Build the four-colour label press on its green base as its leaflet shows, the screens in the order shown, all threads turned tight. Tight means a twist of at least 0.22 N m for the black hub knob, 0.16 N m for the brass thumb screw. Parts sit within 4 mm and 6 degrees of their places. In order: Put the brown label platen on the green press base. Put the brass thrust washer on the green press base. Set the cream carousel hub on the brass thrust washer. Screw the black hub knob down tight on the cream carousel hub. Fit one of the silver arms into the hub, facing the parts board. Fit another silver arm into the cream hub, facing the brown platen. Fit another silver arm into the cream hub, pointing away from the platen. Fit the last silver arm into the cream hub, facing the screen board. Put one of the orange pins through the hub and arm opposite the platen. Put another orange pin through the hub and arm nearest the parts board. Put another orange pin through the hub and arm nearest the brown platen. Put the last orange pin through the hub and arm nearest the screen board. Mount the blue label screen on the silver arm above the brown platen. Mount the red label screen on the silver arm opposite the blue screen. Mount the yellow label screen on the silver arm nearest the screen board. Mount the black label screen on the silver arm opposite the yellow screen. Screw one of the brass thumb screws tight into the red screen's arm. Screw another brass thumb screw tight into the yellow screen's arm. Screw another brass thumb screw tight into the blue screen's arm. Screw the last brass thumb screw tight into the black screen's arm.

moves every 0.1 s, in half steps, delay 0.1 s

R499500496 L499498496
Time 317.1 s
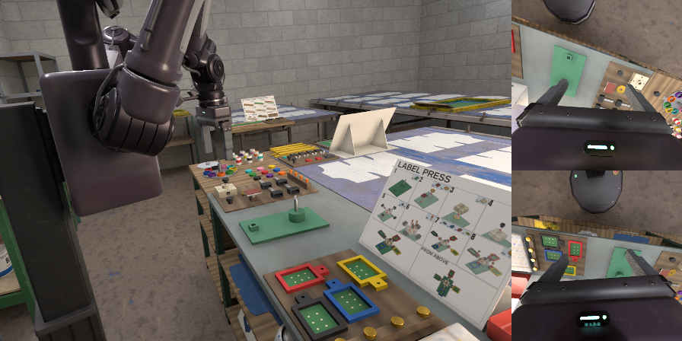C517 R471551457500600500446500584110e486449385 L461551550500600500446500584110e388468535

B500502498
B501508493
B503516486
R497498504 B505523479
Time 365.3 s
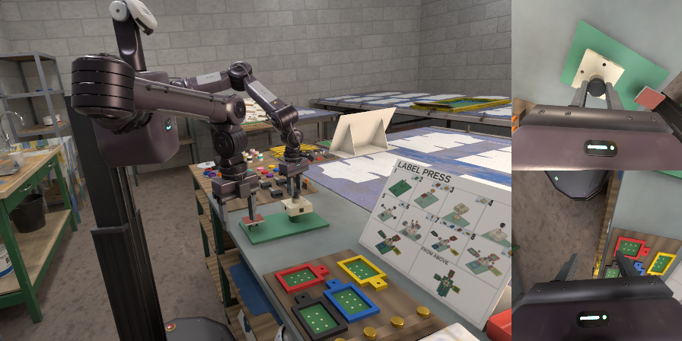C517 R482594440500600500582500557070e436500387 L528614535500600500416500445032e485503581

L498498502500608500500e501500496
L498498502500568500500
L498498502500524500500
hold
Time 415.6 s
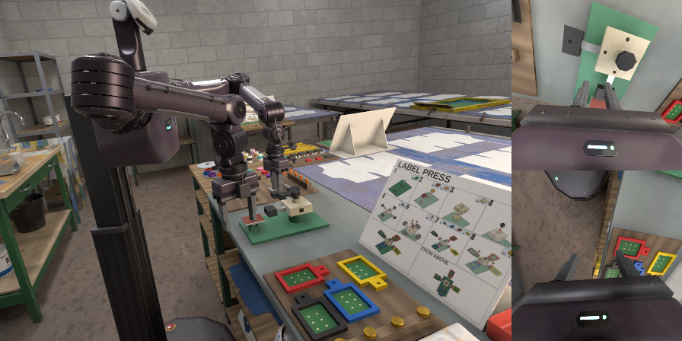C517 R482594440500600500582500557070e436501387 L511609545498600499559500419028e477511605

L494508622493430507500e442512585
L494520618493432505500e439514579
L494528616493434505500
L495532614494434503500
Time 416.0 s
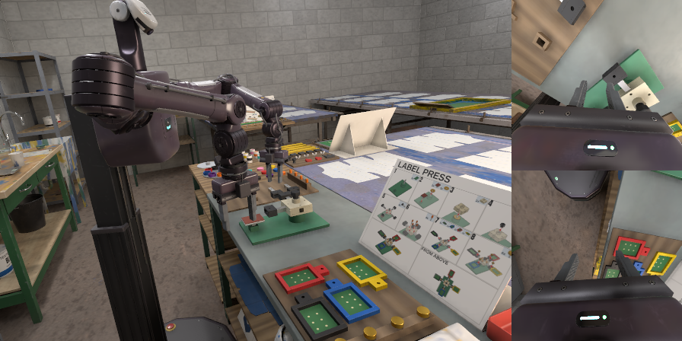C517 R482593440500600500582500557070e436500387 L510611568496600492589500454036e467513620

L495538614494434501500
L495542614494434501500
L497544609494438499500
L499544599494444499500
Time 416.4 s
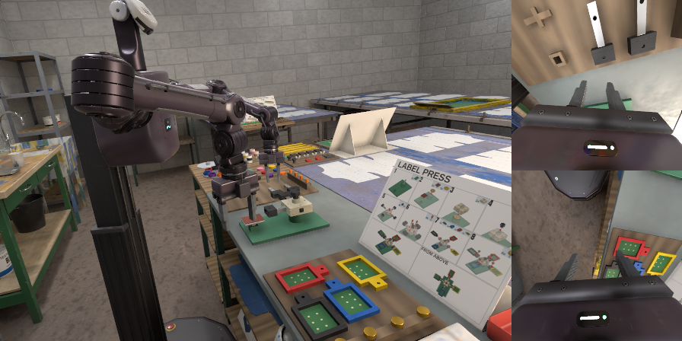C517 R482593440500600500582500557070e436500387 L509621594500599486600501504036e451518632

L498538576496456499500
L498528548498472498500
L499516522498486498500
L499504508
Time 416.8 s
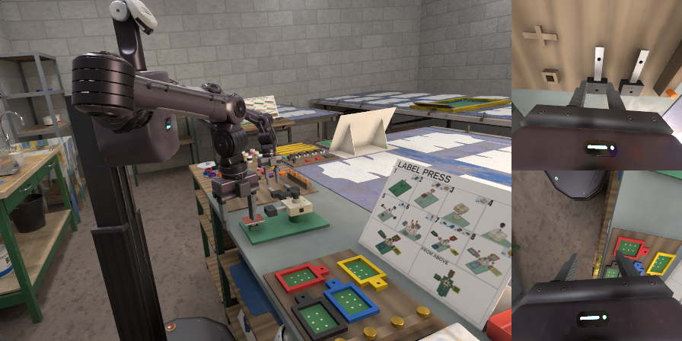C517 R482593440500600500582500557070e437500387 L509628608505599484595500532036e444521636

hold
hold
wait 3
L497500496
hold
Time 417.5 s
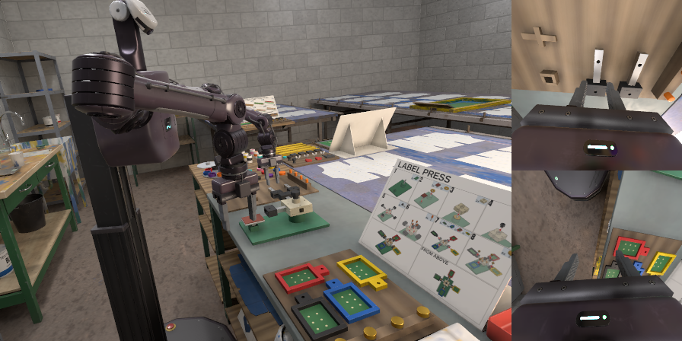C517 R482593440500600500582500557070e437500387 L510629609506598483594500533036e443522637

L498498498
hold
hold
L498516500500498500500e513502494
L498532500e517506490
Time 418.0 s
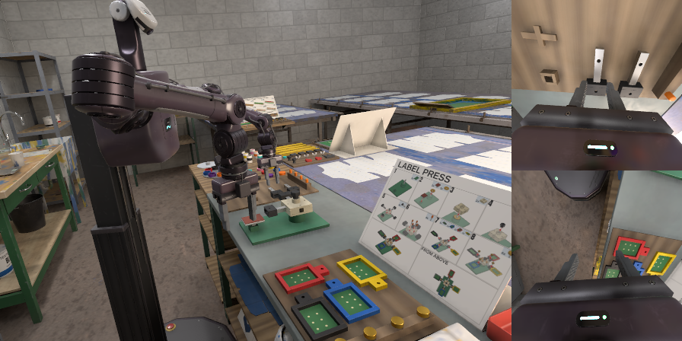C517 R482593440500600500582500557070e437500387 L510629608506598483594500533036e444522636

L500540500
L498540500
L496532499
L498522500
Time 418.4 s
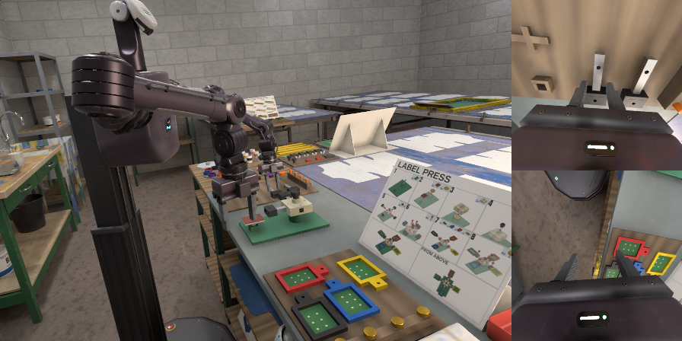C517 R482594440500600500582500557070e437500387 L510637609505598483594500534036e447524635

hold
hold
L498498500
L498498500500500500471
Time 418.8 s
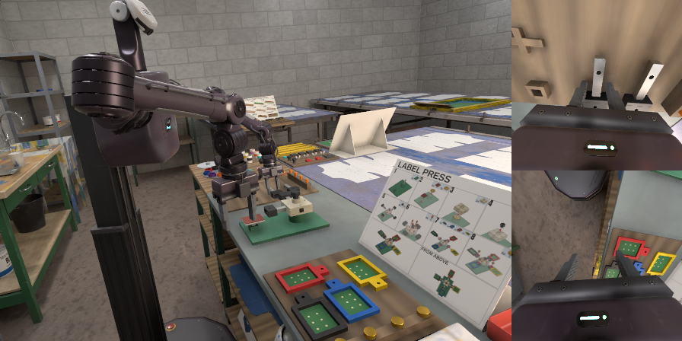C517 R482593440500600500582500557070e437500387 L510640609506598484594500534036e448525634

hold
hold
hold
hold
hold
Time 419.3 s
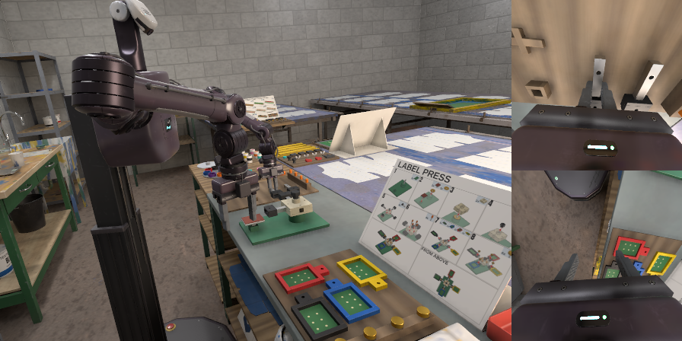C517 R482593440500600500582500557070e437500387 L510640609506598483594500534016e448525634

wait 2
L498486498
L501472496500498500500
L513458482500486500500
L523450461500474500500
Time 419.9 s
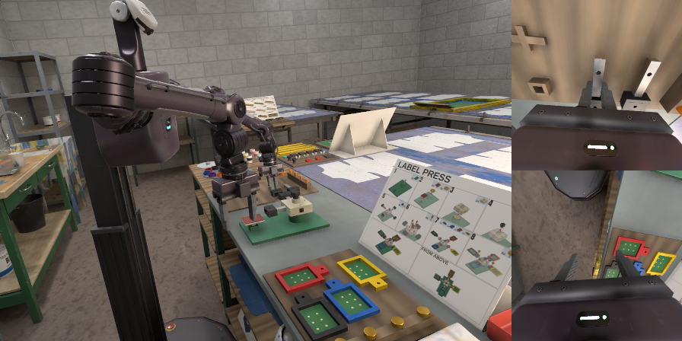C517 R482593440500600500582500557070e437500387 L510637608506598483594500534015e447524635

L541444439500460500500
L551444424500450500500
L556446417500446500500e551492468
L556450413500444500500
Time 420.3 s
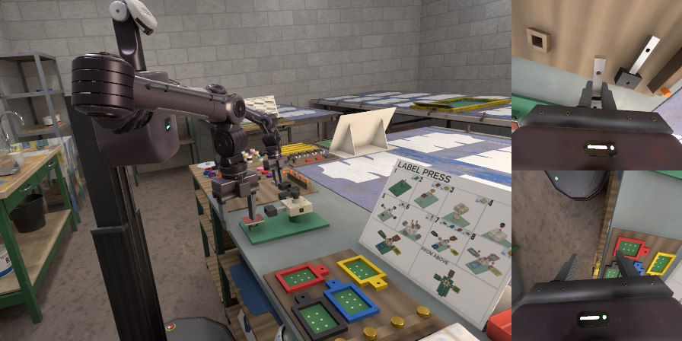C517 R482593440500600500582500557070e437500387 L518626596510598486580500560015e451523633

L556454413500444500500
L556458413500442500500
L558464413500440500500
L558470411500440500500
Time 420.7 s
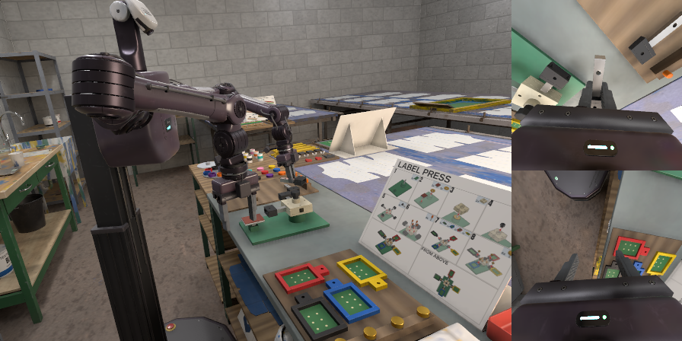C517 R482594440500600500582500557070e436500387 L532616577515599492547500588015e464522622

L561478409500438498500
L561486409500438498500e566506388
L556504413498440500500e559512375
L551524418498444498500e544524371
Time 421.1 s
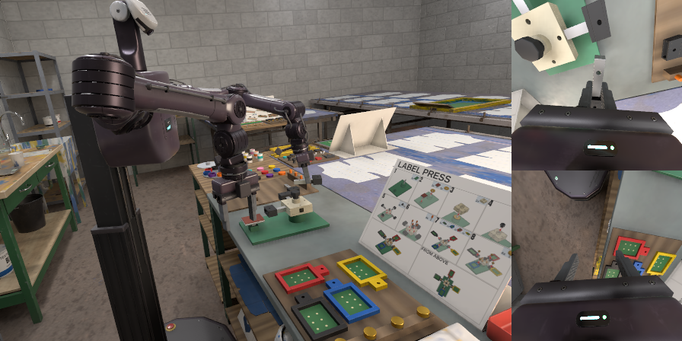C517 R482594440500600500582500557070e436500387 L546612557517599500502500600015e478524602

L536552442500460498500e523534388
L520566468500476498500
L507556491
L500536502
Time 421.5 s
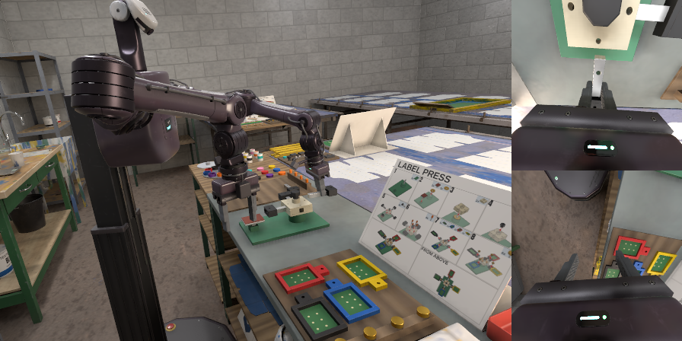C517 R482594440500600500582500557070e436500387 L555622543516599505470500595015e484530578

L497516506
hold
hold
L496498501500498500500
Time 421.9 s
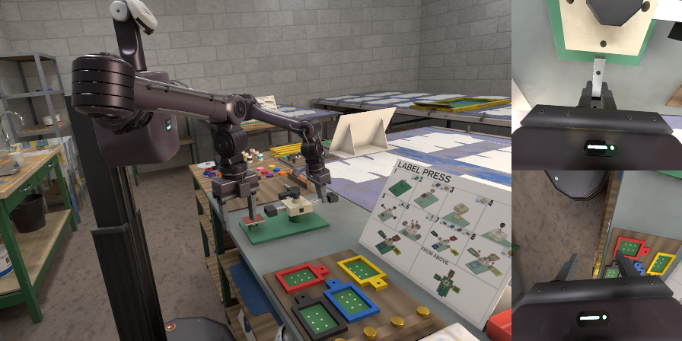C517 R482593440500600500582500557070e436500387 L555627543517598505470500595015e484533576

hold
hold
hold
hold
L495498505
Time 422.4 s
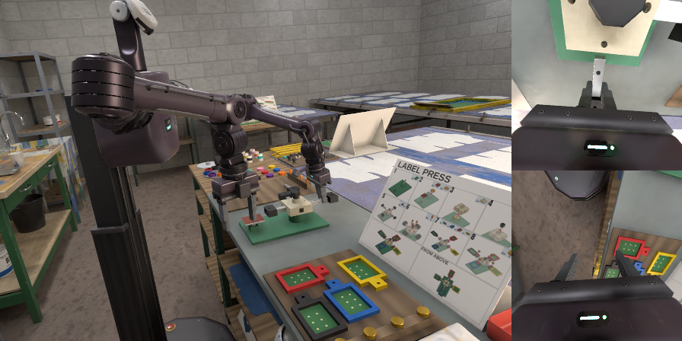C517 R482594440500600500582500557070e436500387 L555627543516598505469500595015e484533576

hold
L495498505
hold
hold
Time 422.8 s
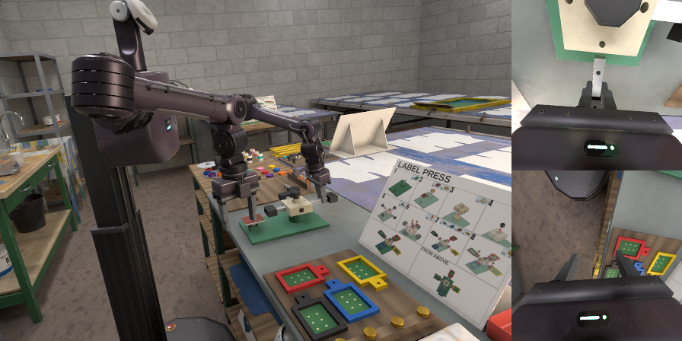C517 R482594440500600500582500557070e436500387 L555627543517598505469500595015e484533576

hold
L492496501
L488496498
L486498498
L482498498
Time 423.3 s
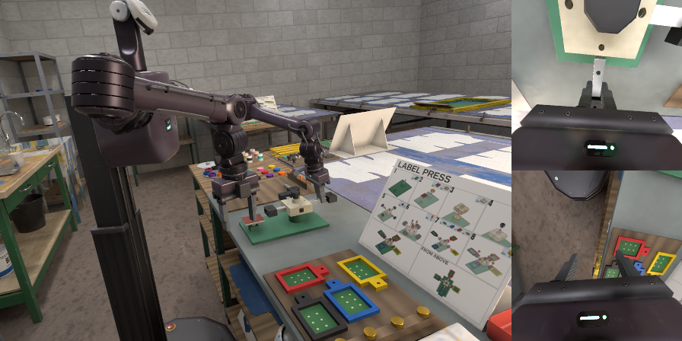C517 R482594440500600500582500557070e436500387 L554627543517598506469500595015e484533578

L474498495
L469498492
L467498492
L469498494
